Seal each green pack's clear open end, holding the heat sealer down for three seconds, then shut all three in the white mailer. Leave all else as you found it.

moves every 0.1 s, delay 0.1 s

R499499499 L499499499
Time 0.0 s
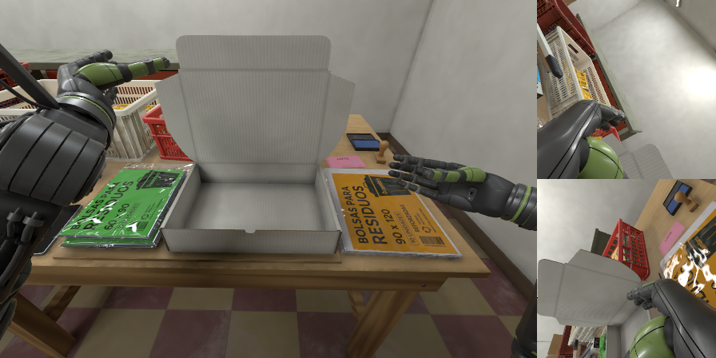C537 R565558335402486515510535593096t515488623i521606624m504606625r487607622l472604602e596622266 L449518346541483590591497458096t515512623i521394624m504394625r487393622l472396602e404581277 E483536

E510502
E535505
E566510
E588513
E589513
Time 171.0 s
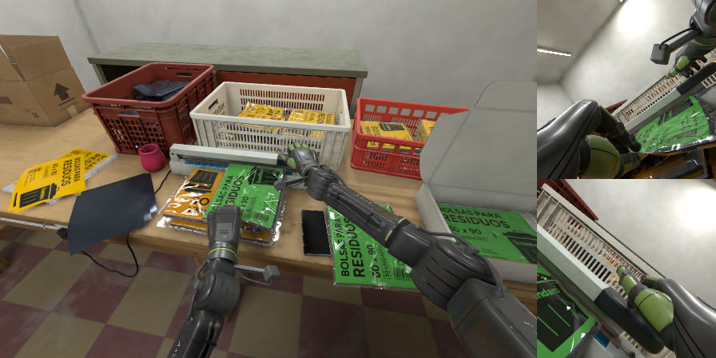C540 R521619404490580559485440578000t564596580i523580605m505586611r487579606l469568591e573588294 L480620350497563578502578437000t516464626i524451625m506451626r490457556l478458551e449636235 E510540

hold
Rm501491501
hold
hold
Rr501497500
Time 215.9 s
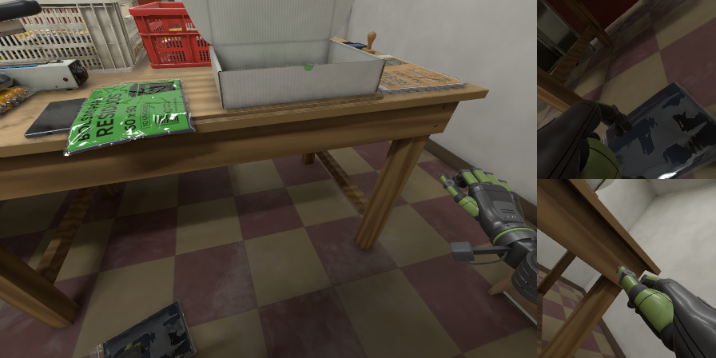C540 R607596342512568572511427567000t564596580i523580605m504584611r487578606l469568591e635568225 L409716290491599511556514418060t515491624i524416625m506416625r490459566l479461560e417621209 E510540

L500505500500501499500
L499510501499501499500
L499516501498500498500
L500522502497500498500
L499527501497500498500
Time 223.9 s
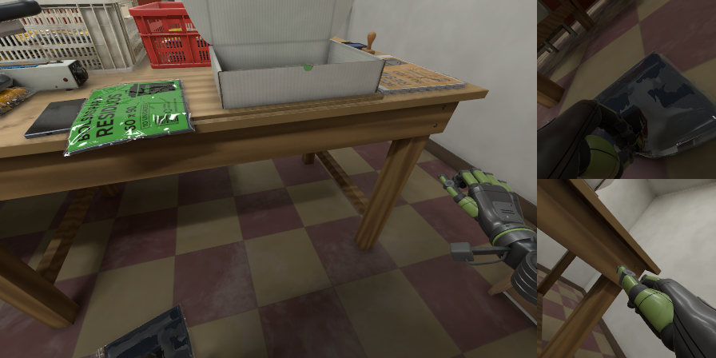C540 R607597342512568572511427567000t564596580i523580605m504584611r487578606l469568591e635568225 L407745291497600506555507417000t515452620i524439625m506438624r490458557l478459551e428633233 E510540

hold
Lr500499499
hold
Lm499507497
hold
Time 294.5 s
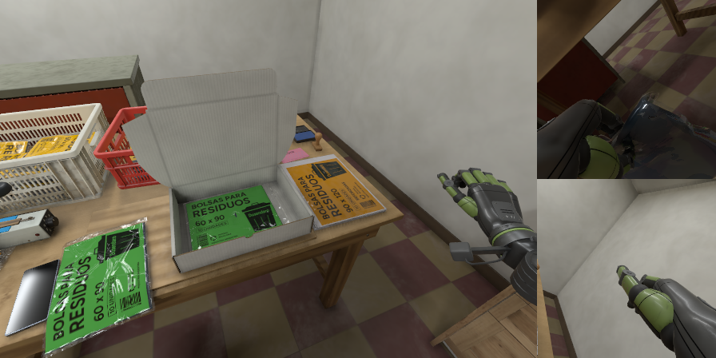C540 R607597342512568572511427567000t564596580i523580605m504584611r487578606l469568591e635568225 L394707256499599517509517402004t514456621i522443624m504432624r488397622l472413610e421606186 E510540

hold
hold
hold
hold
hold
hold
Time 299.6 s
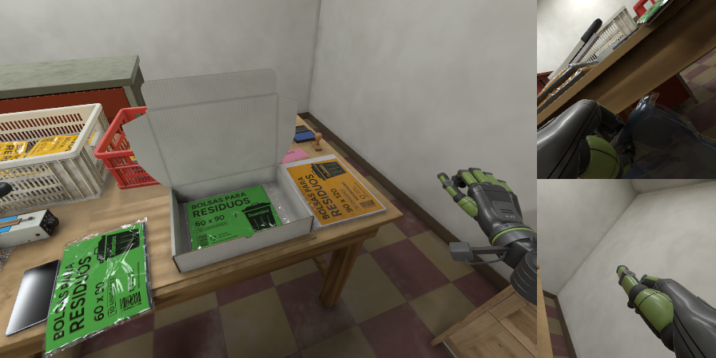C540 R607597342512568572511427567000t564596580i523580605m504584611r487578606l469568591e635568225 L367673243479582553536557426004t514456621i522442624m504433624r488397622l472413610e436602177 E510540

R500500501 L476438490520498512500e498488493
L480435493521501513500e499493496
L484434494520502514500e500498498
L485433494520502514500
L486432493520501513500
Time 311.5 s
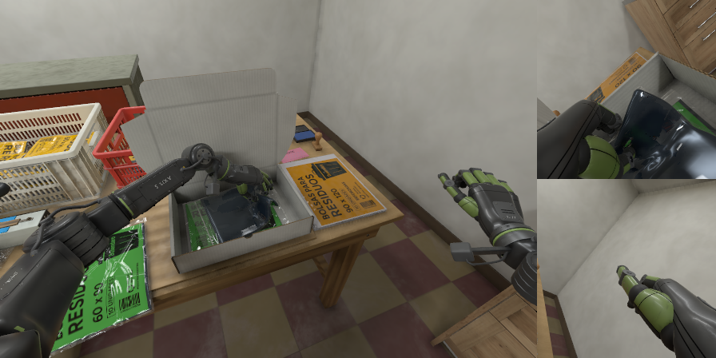C540 R606597342512568572511427567000t564596580i523580605m504584611r487578606l469568591e635568224 L490628372517598506405517473003t515455620i522440625m504433624r488397622l472413610e415587306 E510540

L487499494500505500500
L491499495499504500500
L494499496499503500500
L496499498
hold
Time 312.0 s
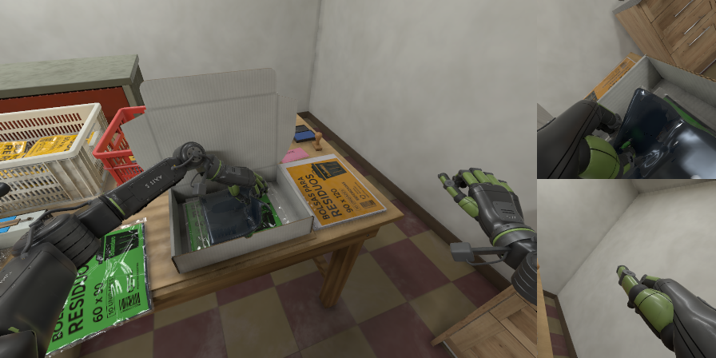C540 R607597342512568572511427567000t564596580i523580605m504584611r487578606l469568591e635568224 L485627370517598504403517480003t515455620i521441625m504432624r488397622l472413610e412587304 E510540

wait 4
L499499498
L498499498
hold
hold
L499499499
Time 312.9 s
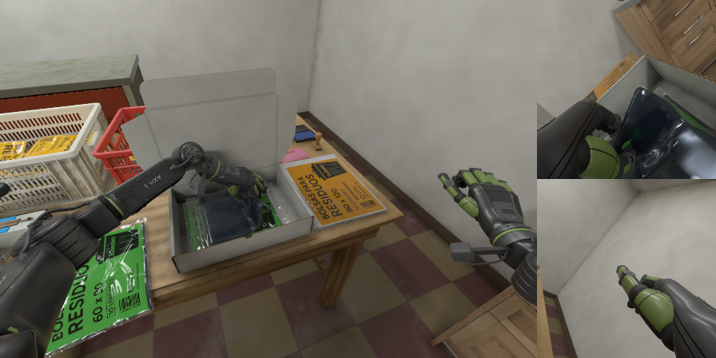C540 R607597342512568572511427567000t564596580i523580605m504584611r487578606l469568591e635568224 L485627369517599503403517480004t514456621i521441624m504432624r488397622l472413610e412586304 E510540

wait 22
Lt504492497
hold
hold
hold
hold
hold
hold
hold
hold
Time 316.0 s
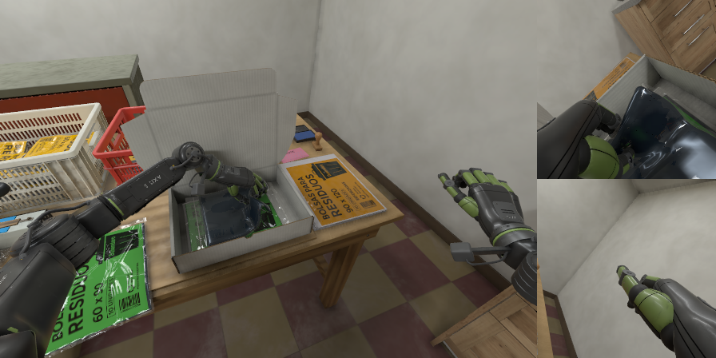C540 R607597342512568572511427567000t564596580i523580605m504584611r487578606l469568591e635568224 L485627369517599503403517480003t514455621i521441625m504432624r488397622l472413610e412586304 E510540

hold
hold
hold
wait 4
L498499498
L496499497501499500500
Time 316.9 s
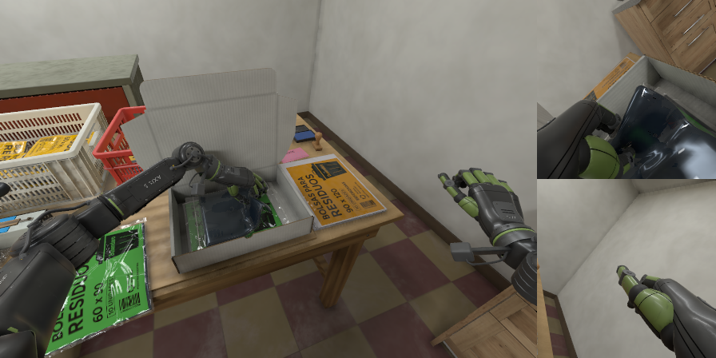C541 R607597342512568572511427567000t564596580i523580605m504584611r487578606l469568591e635568224 L485627369517599504403517480003t514455621i521441625m504432624r488397622l472413610e412587304 E510540

L493499496
L491499495500499500500
L492499496
L495499497500499499500
L497499498
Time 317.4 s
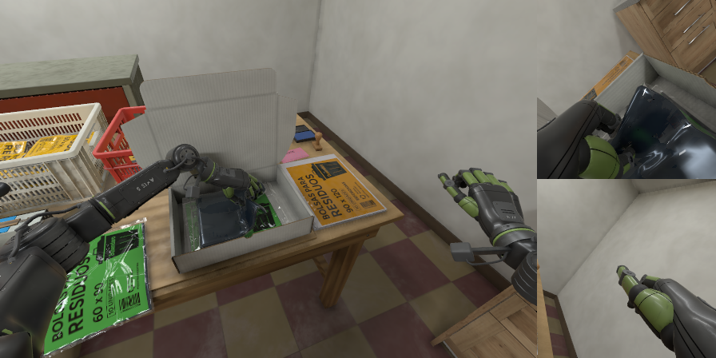C540 R607597342512568572511427567000t564596580i523580605m504584611r487578606l469568591e635568224 L482628368517599504404517479003t514455621i521441625m504432624r488397622l472413610e409586302 E510540

L498500499500500500500
hold
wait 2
Lt502496499i499505498m500499500l500498499
Lt501519505i500485503m499483502r500495498l500490496
Lt501547503i500460500m499464499r500489495l500481491
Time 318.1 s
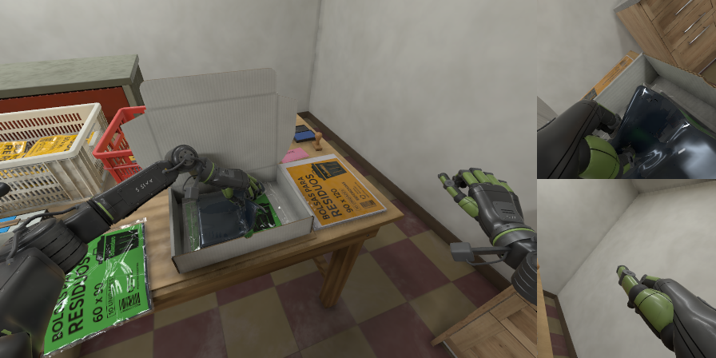C540 R607597342512568572511427567000t564596580i523580605m504584611r487578606l469568591e635568224 L481628368517598504404517479004t514456621i521442624m504432624r488397622l472412609e408587302 E510540

Lt501561497i500446494m500460497r500488495l500478489
Lt500547494i500455489r500491496
Lt500527492i500474490m500483495l500491494
Li500493497m500492497
Lt500505498i500501501
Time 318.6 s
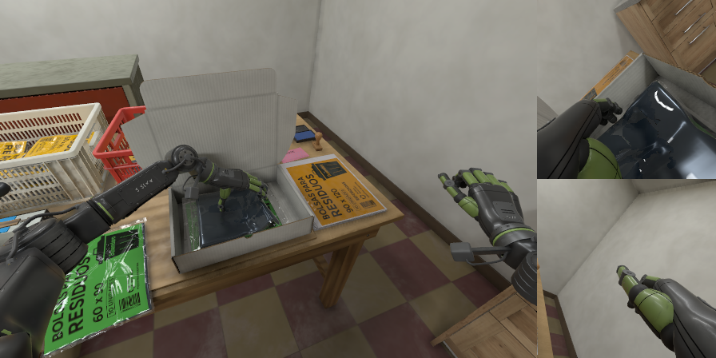C540 R607597342512568572511427567000t564596580i523580605m504584611r487578606l469568591e635568224 L481628368517598504404517479096t515519619i521382617m504387621r488384617l472388597e408587302 E510540

hold
hold
hold
hold
L500498499
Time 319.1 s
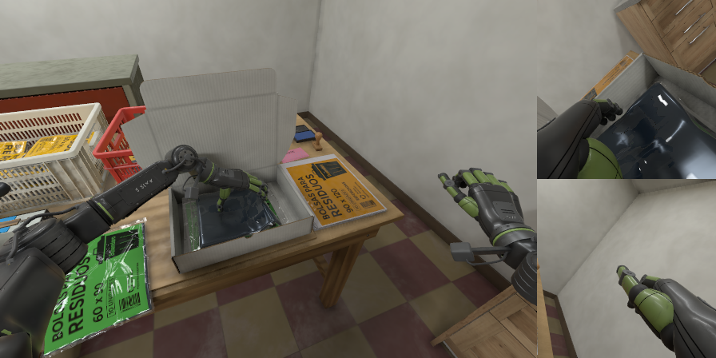C540 R607597342512568572511427567000t564596580i523580605m504584611r487578606l469568591e635568224 L481628368517598504404517479096t515522618i521385619m504384620r488384617l472387596e408587302 E510540

L501498499
L501497500500499500500
L502497500500499501500
L502496500500499501500
L503496500500499501500
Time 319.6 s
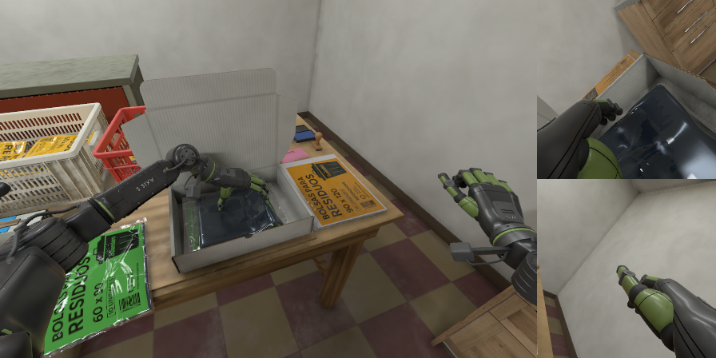C540 R607597342512568572511427567000t564596580i523580605m504584611r487578606l469568591e635568224 L482627368516599504404516478096t515522618i521385619m504384620r488384617l472387596e409586302 E510540

L502496501500499501500
L502496501499499501500
L502497500499498500500
L502497500500498500500
L502496500
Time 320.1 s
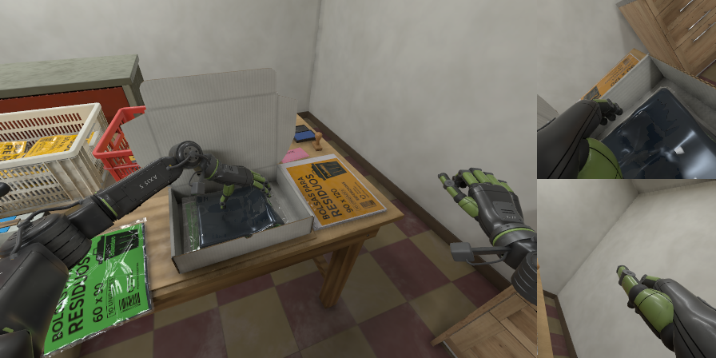C540 R607597342512568572511427567000t564596580i523580605m504584611r487578606l469568591e635568224 L484626368515599504404515475096t515522618i521385619m504384620r488384617l472387596e410585303 E510540

L502493499500499500500
L501491498500499500500
L499488499500499499500
L499487498501499498500
L499486498501498498500
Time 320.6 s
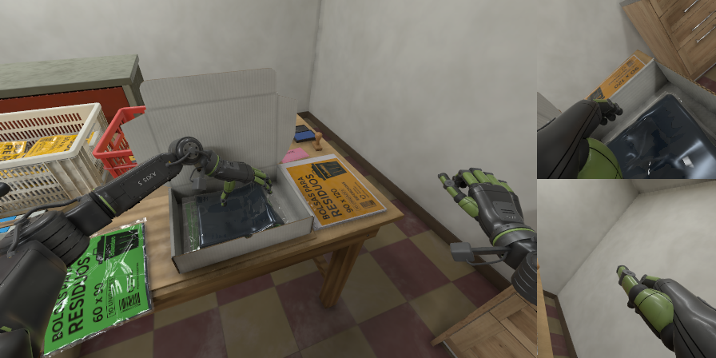C540 R607597342512568572511427567000t564596580i523580605m504584611r487578606l469568591e635568224 L484621369515599504405516473096t515522618i521385619m504384620r488384617l472387596e409584304 E510540

L499486498500498498500
L498486498500498498500
L498487498501499498500
L499486498501499498500
L499488498
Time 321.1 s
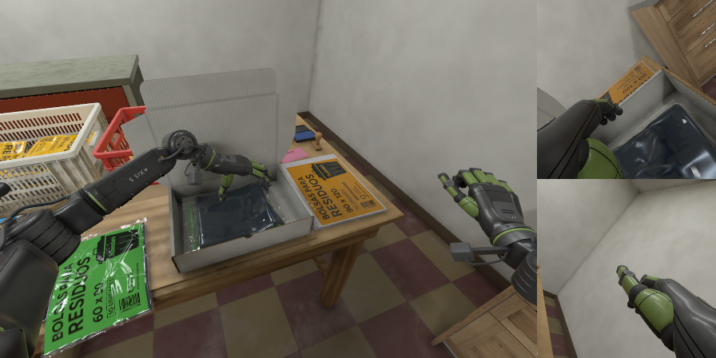C540 R607597342512568572511427567000t564596580i523580605m504584611r487578606l469568591e635568224 L484615368518598506407519470096t515522618i521385619m504384620r488384617l472387596e407582303 E510540

L499491498500499499500
L499495499
hold
hold
L500499499
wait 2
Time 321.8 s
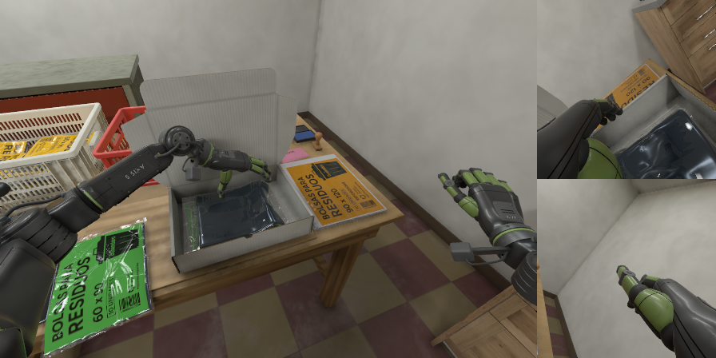C540 R607597342512568572511427567000t564596580i523580605m504584611r487578606l469568591e635568224 L484612368519598506407520469096t515522618i521385619m504384620r488384617l472387596e406581303 E510540

hold
B500499506
B501496518
B503493532
B505490545
B506488557
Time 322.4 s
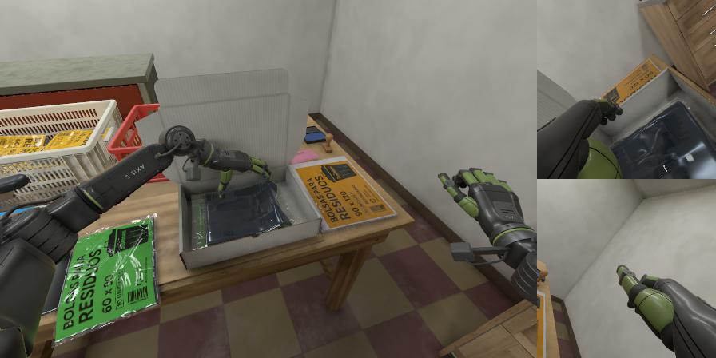C540 R607596342512568572511427567000t564596580i523580605m504584611r487578606l469568591e635568222 L484612368519598506407520469096t515522618i521385619m504384620r488384617l472387596e407581304 E510540

B506486565
B506485570
B507485573
B507485570
B507486566
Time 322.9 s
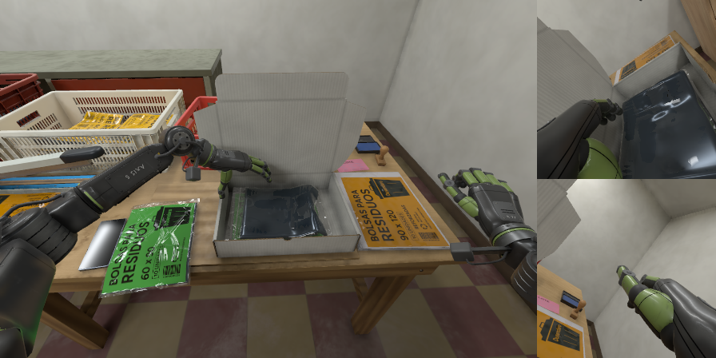C540 R607597342512568572511427567000t564596580i523580605m504584611r487578606l469568591e634568221 L484612368519598506407520469096t515522618i521385619m504384620r488384617l472387596e407581305 E510540

B506487560
B505489550
B503492537
B502495524
hold
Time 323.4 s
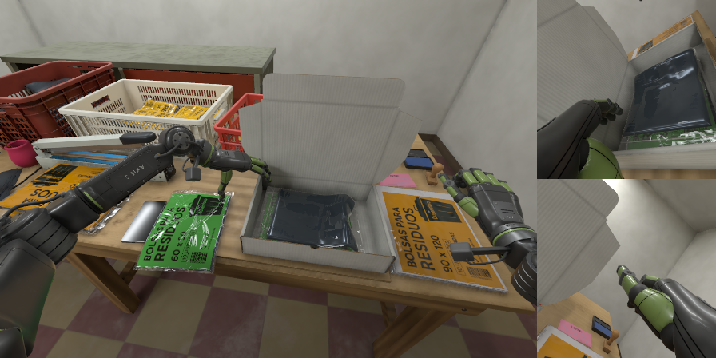C541 R606597341512568572511427567000t564596580i523580605m504584611r487578606l469568591e635568223 L484612367519598506407520469096t515522618i521385619m504384620r488384617l472387596e406581303 E510540

hold
hold
B500500501
Lt500498502i501503502m500501501r499507502l500501501
Lt500495504i502506504m501504503r500542500l501521510
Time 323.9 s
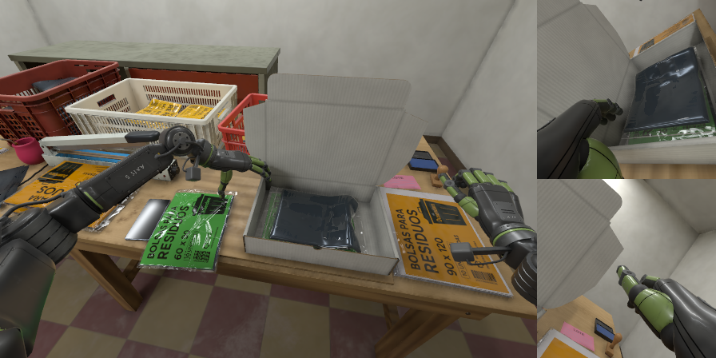C540 R607597342512568572511427567000t564596580i523580605m504584611r487578606l469568591e635568224 L484612368519598506407520469096t515522618i521385619m504384620r488384617l472387596e406581303 E510540

Lt500491505i502509505m502508504r501567479l504556505
Lm502508504r502564456l507571477
Lr502535452l505551455
Lr501511472l503520462
Lr501501488l500501481
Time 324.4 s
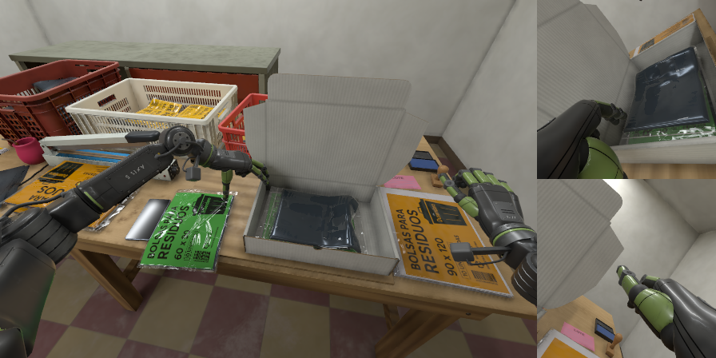C540 R607597342512568572511427567000t564596580i523580605m504584611r487578606l469568591e635568224 L484612368519598506407520469096t515513623i523394624m506393625r489460574l479462571e406581303 E510540

Lr500500495l501500497
L498498498500502499500t500488502i500517502m500513501l500500497
L497497496501505498500r500500498
L495495494502509497500t500486501i500514501m500512500
L494493491503514495500t500491500i500510499m500511499
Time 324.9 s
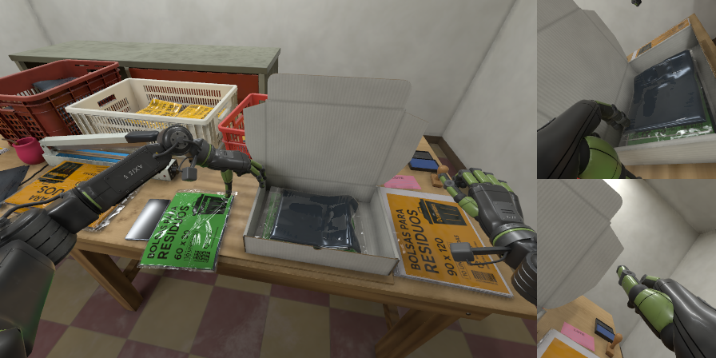C540 R607597342512568572511427567000t564596580i523580605m504584611r487578606l469568591e635568224 L484611367522597506406522474082t515504624i523409626m506405626r490460566l478461560e406581302 E510540

L492491488503520492500i500503500m500511500
L490489485504526490500i500504500m500505500
L489487483504530489500t500499498m500504500
L488486482505532488500t500503500i500501500
L488486482505532488500t500496501i500504500m500505500r500500499l501499499
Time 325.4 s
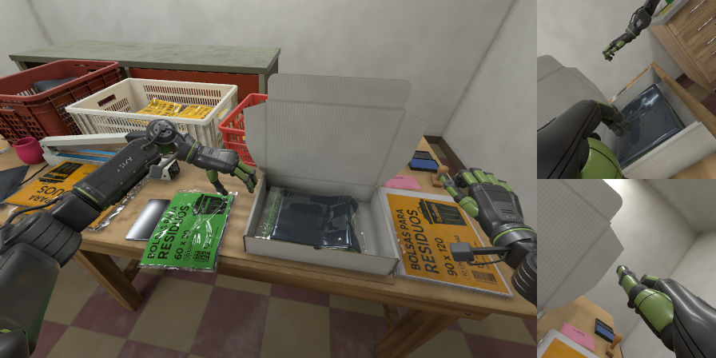C540 R607597342512568572511427567000t564596580i523580605m504584611r487578606l469568591e635568224 L480605359540592499410539518065t515495625i523416626m506415625r490460566l478461560e407583302 E510540

L488486481506531488500t500496500i500501500m500501500r500499500
L488486481506525488500t500498499r500500501
L488486480506516488500t500499499r500500501
L487487478506505486500t500497500
L486488477506495485500t500493500i500503500m500503500r500500499
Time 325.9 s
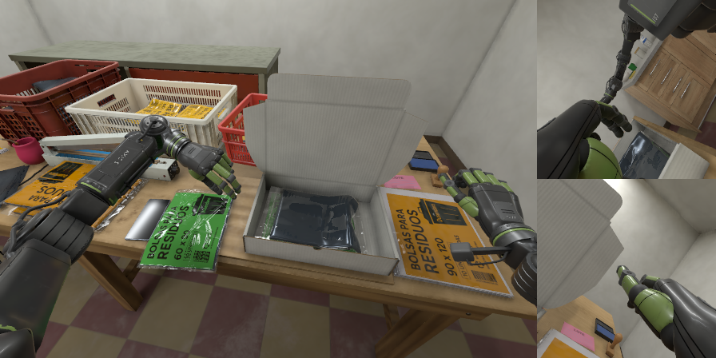C541 R606597341512568572511427567000t564596580i523580605m504584611r487578606l469568591e635568224 L474597349558580489438553558061t515493624i523417626m506417625r490460566l479460559e411583305 E510540

L485488476506485484500t500497500i501500500m501500500r500500499
L485488475506476482500m500499500r500500499
R498499499 L486490475505473483500i500498500r500500501e447498434
R495499499499499499500 L486492475503475484500e450478436
R490499500498499499500 L485496476502478485500e459463444
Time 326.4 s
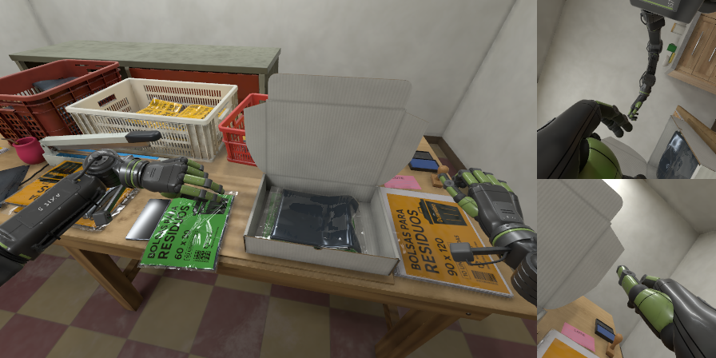C540 R606597342512568572510427567000t564596580i523580605m504584611r487578606l469568591e636568224 L468591337577559522437565543058t515489624i524417626m506417625r490460566l479460559e387588278 E510540

R482499502497498498500 L482503478500483488500e469453456
R474500502495496497500 L479509478497489491500e479444472
R462500503493494495500 L473516477494495494500
R452500504491493494500 L468522477492501496500
R442500505489491493500 L463527477490506497500
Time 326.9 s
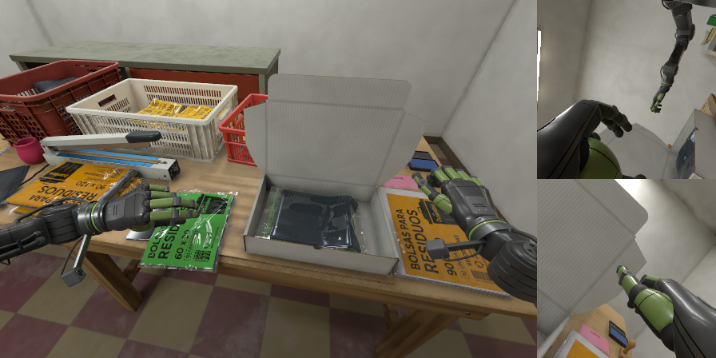C540 R592597343511574566501433574000t564596580i523580605m504584611r487578606l469568591e635571231 L456595326579548538441577525058t515490624i523417626m506416625r490460567l479460559e372561258 E510540

R437500505488490492500e486510549 L460530477489510498500
R436500505488490492500e481507554 L460532477489511499500
R435499505488490492500e475505558 L462534476488510499500
R436499505489491493500e470501558 L468531478490506498500
R437500504489491493500 L474529481492501497500
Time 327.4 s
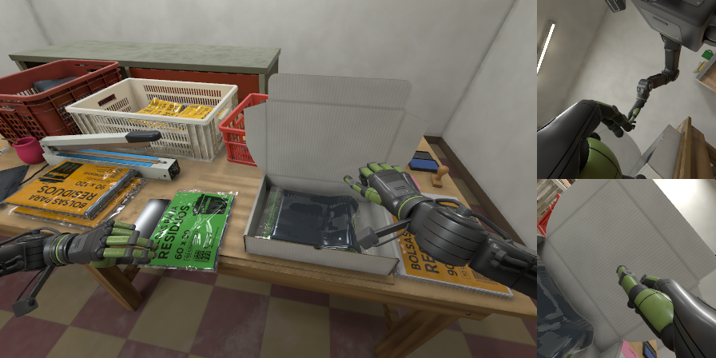C540 R557598344512585551477453585000t564596580i523580605m504584611r487578606l469568591e626576257 L436611312585550516448583518058t515490624i523417626m506416625r490460567l479460559e372560257 E510540

R436500504488490492500 L482526484494494496500
R437501504488491493500 L491523488497487495500
R437501504490491493500e448490546 L500519491499479494500
R436503504492491493500e445489540 L506517494501474493500
R436505503493492493500e442491534 L509517496502471493500
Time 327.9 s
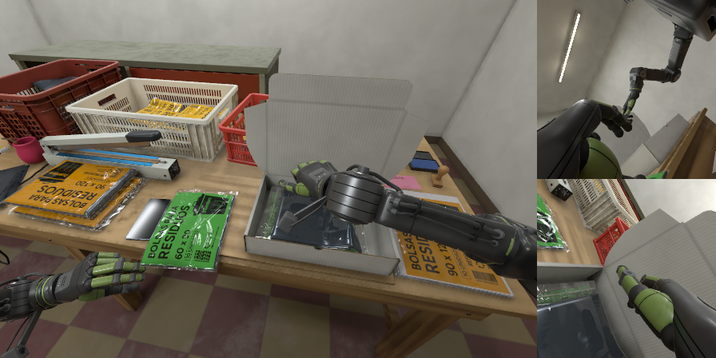C540 R523599346518592535457476587000t564596580i523580605m504584611r487578606l469568591e602573286 L430624307584543533455589501058t515490624i523417626m506416625r490460567l479460559e372564255 E510540

R436507503494493493500 L511517497502470493500
R437509502496494493500 L512516497503470493500
R437511502497495494500 L512515497503469493500
R438514502498495498500e442491510 L512515498503469492500e509543463
R442518502499495502500e451493504 L513514499503470493500
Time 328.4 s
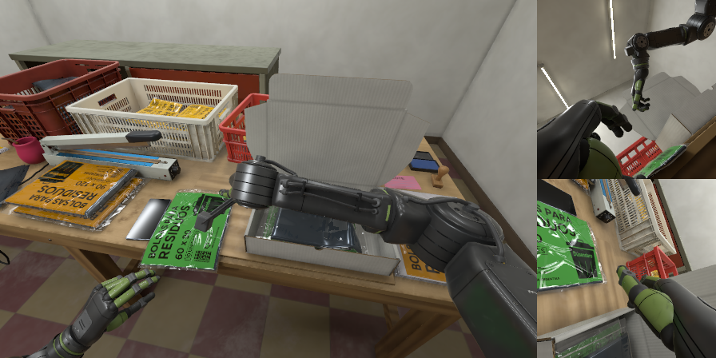C540 R488605347527592528445491583000t564596580i523580605m504584611r487578606l469568591e568571299 L435633307558530576472595483058t515490624i523417626m506416625r490460567l479460559e373576246 E510540

R446523503500495508500e459507499 L513514499503471493500
R451528504500495513500 L512513500502473493500
R456533505500496518500 L511512500501477494500
R461535504500497521500 L509508500501483496500
R467533504500497521500 L506506500501488498500
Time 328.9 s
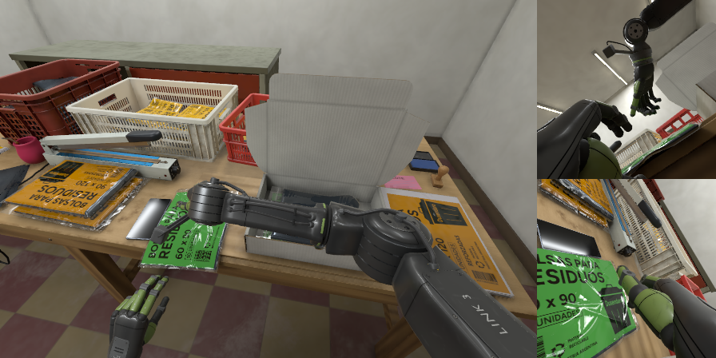C540 R460620350506596528441481579000t564596580i523580605m504584611r487578606l469568591e548576299 L440640308517522596494598479058t515490624i523417626m506416625r490460567l479460559e385601226 E510540

R475527503500498518500 L504503500501492498500
R483519502501498514500 L502501500501496499500
R490512501501499509500
R496506501
R499501500500500502500
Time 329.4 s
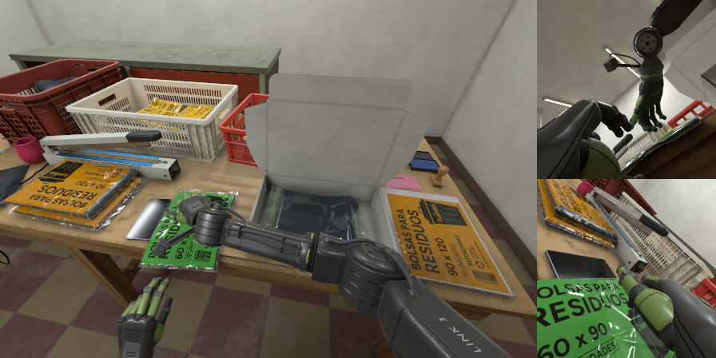C540 R447631351482594527445467577000t564596580i523580605m504584611r487578606l469568591e543589293 L440642309508521598498598480058t515490624i523417626m506416625r490460567l479460559e392608222 E510540

hold
hold
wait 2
R502500500 L502499500
hold
L502498500
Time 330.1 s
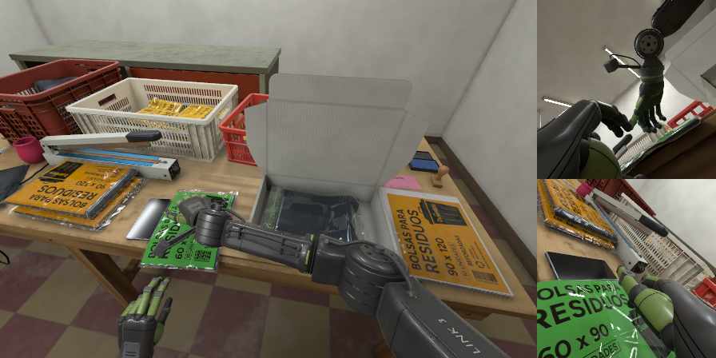C540 R447631351481594527446467577000t564596580i523580605m504584611r487578606l469568591e543590293 L440642309508521598498598480058t515490624i523417626m506416625r490460567l479460559e392608222 E510540

hold
hold
hold
R501501500 L501500503
R501504500499499499500 L501500506
R501509500e497498500 L501500511
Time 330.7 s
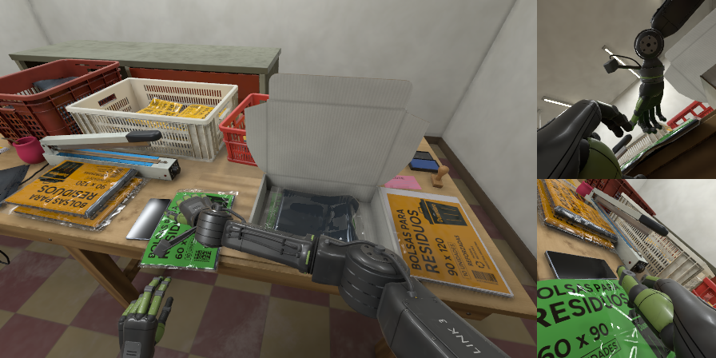C540 R448631351481594527446467577000t564596580i523580605m504584611r487578606l469568591e543590293 L441642309508521598498598480058t515490624i523417626m506416625r490460567l479460559e392608222 E510540

R502512501498499499500 L501500516501500500500
R502514502498499499500 L501500519
R502515501498498498500 L502500520501500500500
R501514500498498498500 L502501521
R502512500498499499500 L502501521501500500500
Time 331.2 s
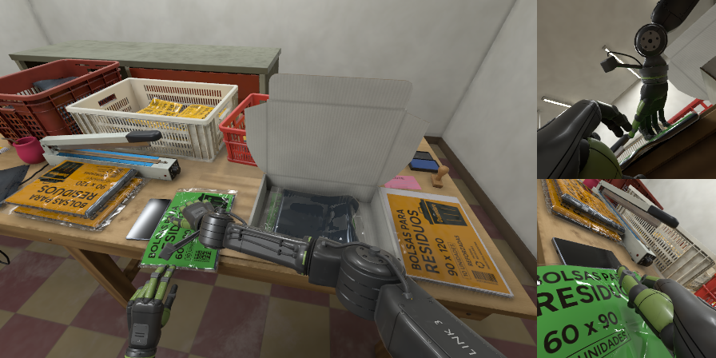C540 R448639352483596523443471577000t564596580i523580605m504584611r487578606l469568591e542590292 L441642318508519598498598481058t515490624i523417626m506416625r490460567l479460559e394611226 E510540

R502508500 L501500519
R502505500r500501500 L501500517501500500500
R502504500499500499500m501500500 L501500513
L502500508
L501500503
